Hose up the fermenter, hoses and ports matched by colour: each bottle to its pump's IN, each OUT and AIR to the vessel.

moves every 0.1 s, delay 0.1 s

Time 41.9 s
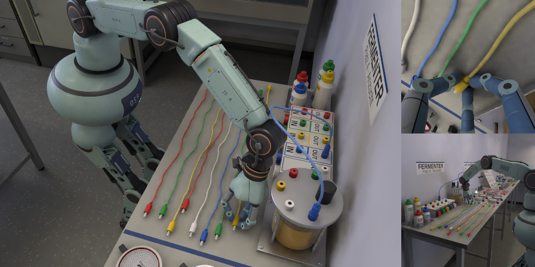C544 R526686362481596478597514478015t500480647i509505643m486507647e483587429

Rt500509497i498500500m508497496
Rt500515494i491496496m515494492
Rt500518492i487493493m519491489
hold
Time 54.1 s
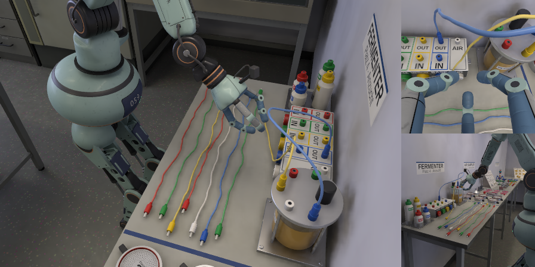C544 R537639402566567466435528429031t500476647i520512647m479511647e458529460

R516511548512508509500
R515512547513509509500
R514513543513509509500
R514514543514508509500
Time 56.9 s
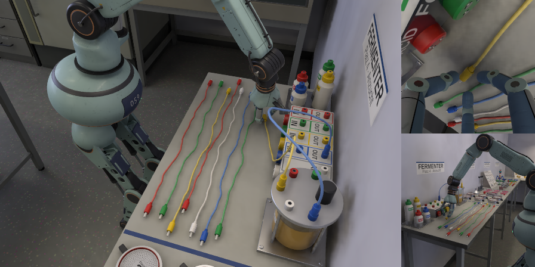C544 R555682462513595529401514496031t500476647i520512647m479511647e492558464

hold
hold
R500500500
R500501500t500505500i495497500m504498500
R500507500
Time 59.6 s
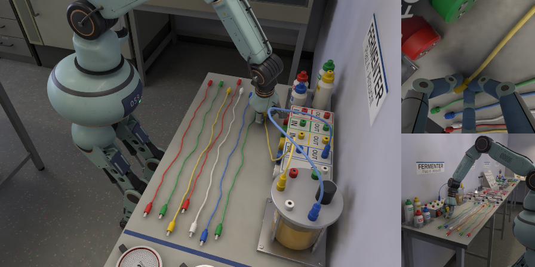C544 R555683462513595529401515496006t500483646i505505642m493506643e492559464

R501469497490493492500m520486484
R503473495488491490500i483488486
R503478493487491490500
R503482491487491491500
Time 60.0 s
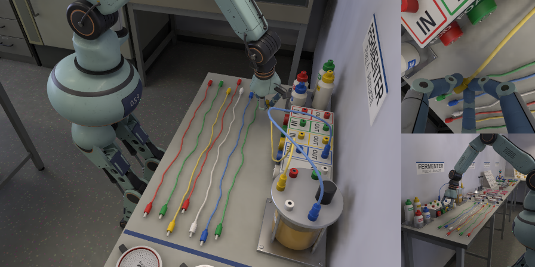C544 R556669461521596518404524485006t500483646i505505642m493506644e485547468

R503485490487491491500
R503487490487490491500
R502488489486490491500
R502490488486491492500
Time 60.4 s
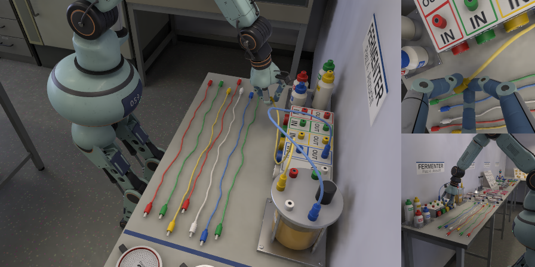C544 R557662456533594503411532467006t500483646i505505642m493506644e480540472

R502492488486491492500
R503492487486490492500
R502493486486490492500
R502494485486491492500
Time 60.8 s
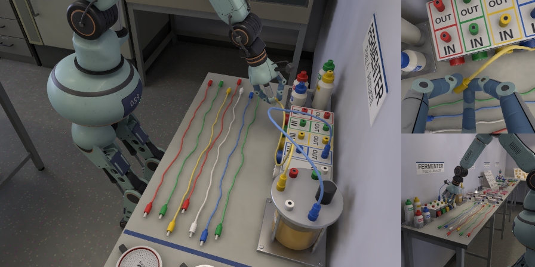C544 R559658450545589490422534448006t500483646i505505642m493506644e476537473

R502495485486491492500
R502496484486491493500
R503496484486491493500
R504496484486490492500
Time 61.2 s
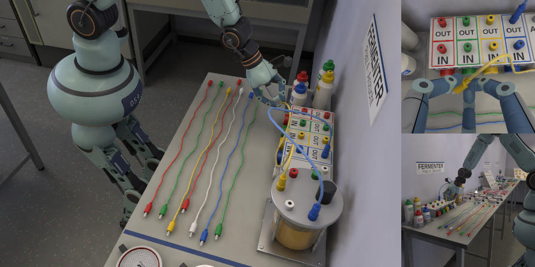C544 R560655444557580479434529431006t500483646i505505642m493506644e475536472

R504496484486491492500
R505497483486491492500
R506497483485491492500
R507498483486491492500
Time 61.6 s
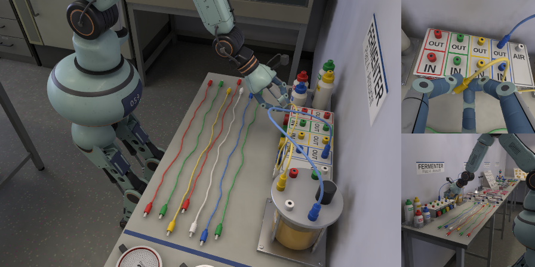C544 R562653436569567472448520417006t500483646i505505642m493506644e476538470

R509498483486492491500
R511499483486492491500
R514499483486492491500
R518500483486492490500
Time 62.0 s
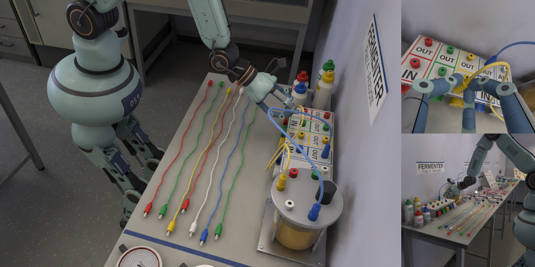C544 R566652429580552469460507408006t500483646i505505642m493506644e480543465

R521502483487492489500t500523487i482487485m522485482
R526505485488493490500
R530507486490494491500t500526485i479485481m525484478
R532509488494497494500t500528482i476483477m528482474
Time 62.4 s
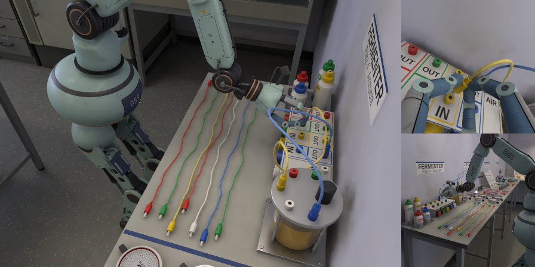C544 R576652421590533471471493404006t500483646i505505642m493506644e486554458

R531510490t500530481i475483476m529481473
R525508493
R518505495
R509502497500500500500
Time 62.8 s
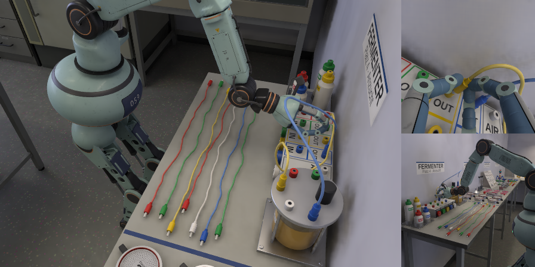C544 R589655417592527471473490404006t500483646i504505642m494506644e492564455

R503501499t500525486i480485483m524484480
Rt500521488i483487487m520486484
hold
hold
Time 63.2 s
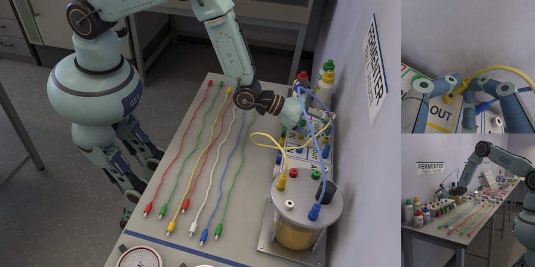C544 R592656416592527472473490404006t500483646i505506642m493506644e493566455

hold
hold
hold
R500501500498499500500
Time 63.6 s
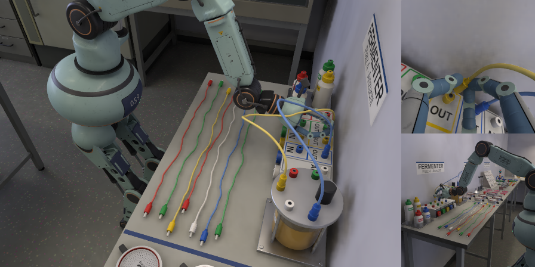C544 R591656416592527471473490404006t500483646i505506642m493506644e493566455

R500502501496499500500
R499505501496499500500
R499507501496499500500
R500510500
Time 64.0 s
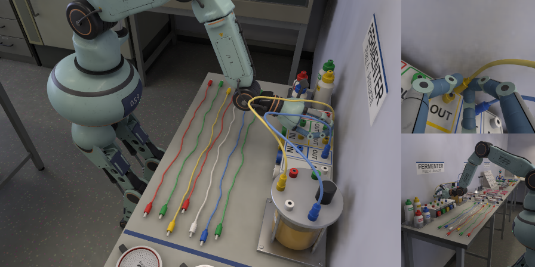C544 R591657417592526472475486404006t500483646i505506642m493506644e493567455

R500512500500500500500
R500509500501500501500
Rt500523487i481486484m522485482
Rt500526484i478484480m525483478
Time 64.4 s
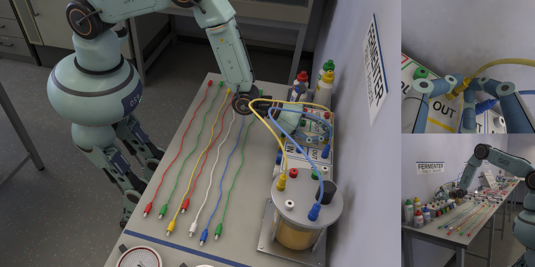C544 R591660417593525471475484405006t500483646i505506643m494506644e494570454

Rt500528482i475483476m527482474
Rt500530481i474482475m528481473
Rt500532479i472481472m530480469
R500507499501500501500t500533477i471480470m532479467
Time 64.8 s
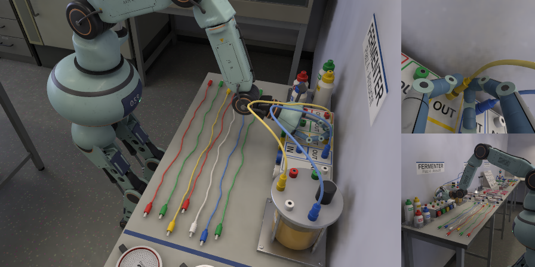C544 R591660417593525472475484404006t500483646i505506642m494506643e494570454

R500510499i470480469m532479466
R500511499502500501500
R499514500
R499516499
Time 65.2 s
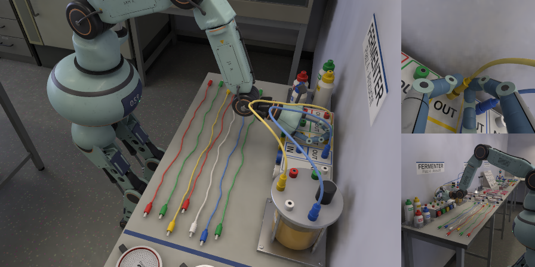C544 R592661416593525472475486404005t500484646i505506642m495506643e495571454

R500518499501500502500
hold
hold
R499513499
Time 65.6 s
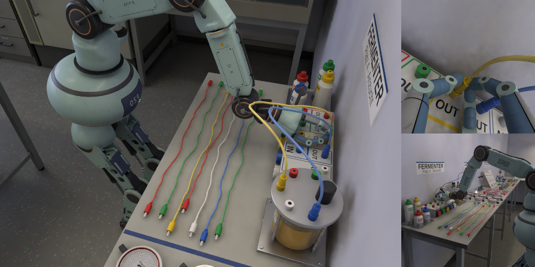C544 R592663416593524472475487404005t500484646i506506642m496506643e495573453

hold
hold
hold
R499508499
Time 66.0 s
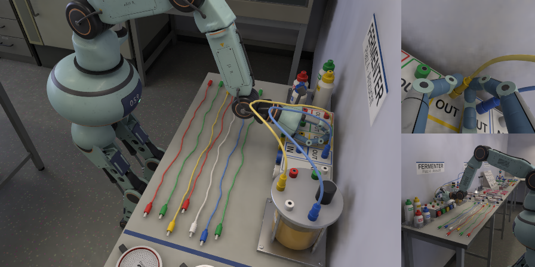C544 R592663416593524472475487404005t500484646i506506642m496506643e495573453

R499503499
R499500499
R499497499
hold
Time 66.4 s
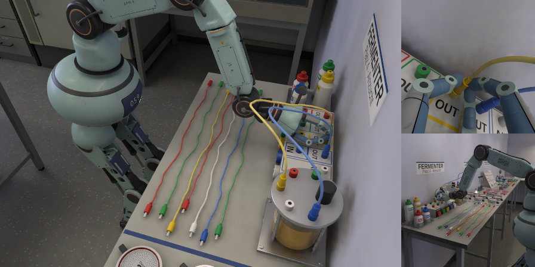C544 R592662416593526473475487404005t500484646i505505642m495506643e495571454

hold
R499500500
hold
hold
hold
R500500500
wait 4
Rt500530480i474483475m528481472
Rt500515491i490492491m512491489
Rt500498499i509503502m492502501
Rt500493501i516506505m486506503
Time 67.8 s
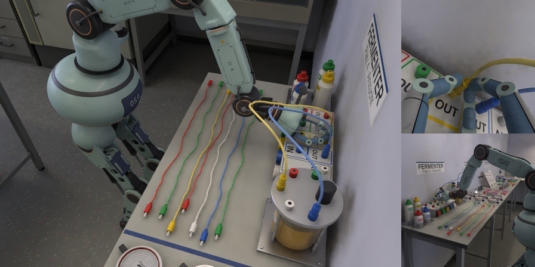C544 R592662416592527472475486404007t500483646i505506642m494506643e495571454

Rt500493501i518507505m484506503
Rt500494501i515506504m486505503
Rt500498500i505502501m495502501
Ri499500500m500500501
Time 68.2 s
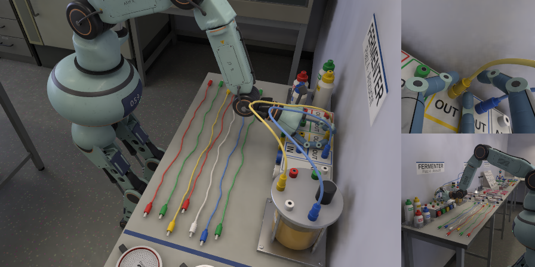C544 R592662416592527472475486404034t500475646i522512647m478512646e495571454

Rt500501500
hold
R495497501
R487493503
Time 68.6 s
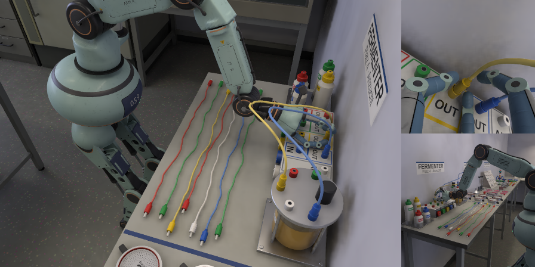C544 R591662416592527472475486404032t500476646i520512647m479512647e495571454

R477489506
R470487509
R467486509499499503500
R467487507496499508500
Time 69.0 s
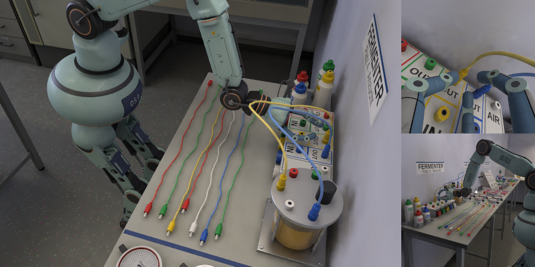C544 R581657419592527472475486404031t500476646i520512646m479512647e491564454

R468489503493499512500
R472492498491498515500
R475494492490498516500
R477495489489497516500
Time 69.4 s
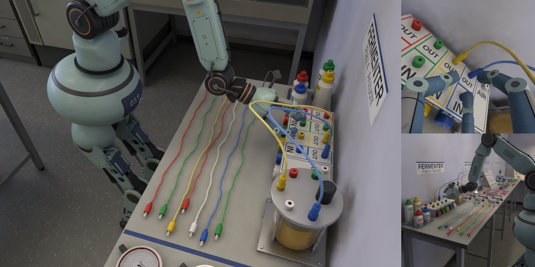C544 R567653419587541471481471406031t500476646i520512646m479512647e483551457

R479496487490497516500
R480497485490497515500
R481498483490497515500
R481498481490496516500
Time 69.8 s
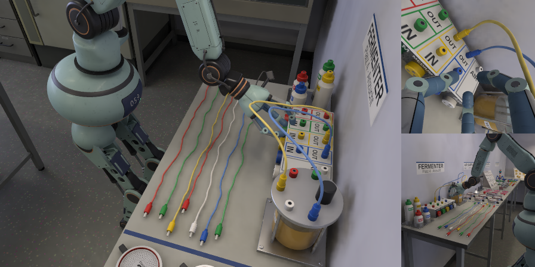C544 R558652414577554467494454411031t500476646i520512646m479512647e476543457

R482498480490496516500
R483498480491496516500
R483498478491495516500
R483499478492494516500
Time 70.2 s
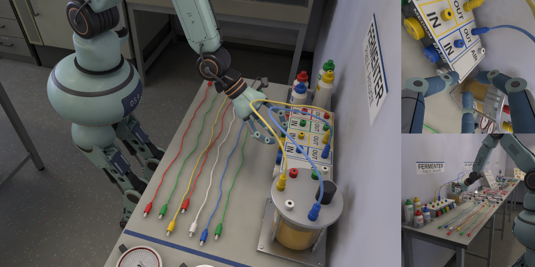C544 R550652405565566463512443419031t500476646i520512646m479512647e471539457

R484499477493494516500
R485499476493494516500
R484499475493494517500
R484500475494493517500
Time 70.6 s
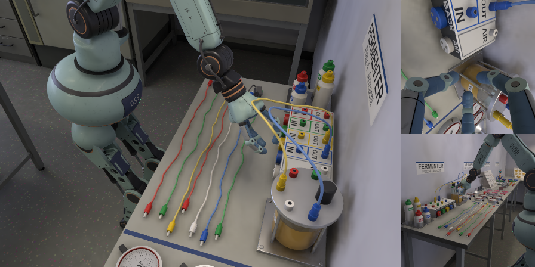C544 R542652395552576461534440428031t500476646i520512646m479512647e468537455

R484500475495493517500
R484500474496493517500
R485500474497493516500
R485501473498492516500
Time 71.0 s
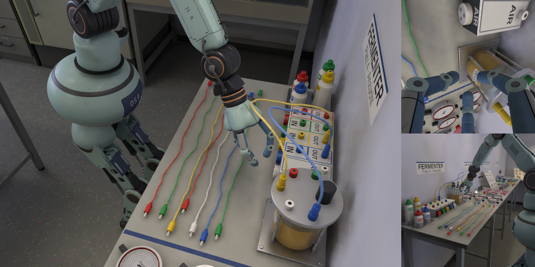C544 R535652384536584460556446437031t500476646i520512646m479512647e468539452

R485503474498491517500
R485503474499491517500
R485504475500491516500
R485505475501491516500
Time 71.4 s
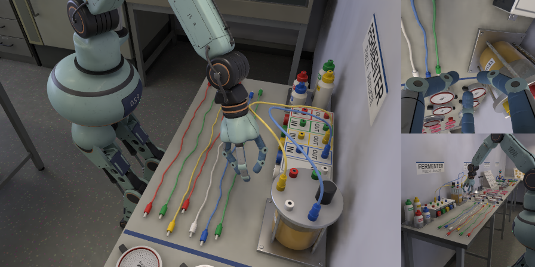C544 R528653373519591462575462447031t500476646i520512646m479512647e468543447

R485507475502491516500
R485508477502491516500
R485511477503490516500
R487513479505490515500
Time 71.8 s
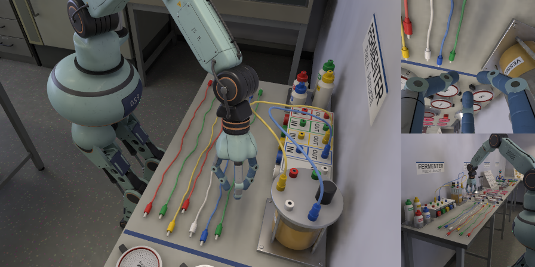C544 R521657363502594467589483458031t500476646i520512646m479512647e470551439

R488517481506490514500
R488520484506490514500
R491522489506491512500
R495523493506492510500
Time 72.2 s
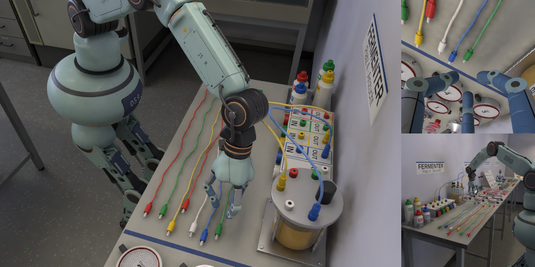C544 R515664356487596475596506471031t500476646i520512646m479512647e474563431

R498521496504495506500
R500518498
R500512500
R500505501500500500500
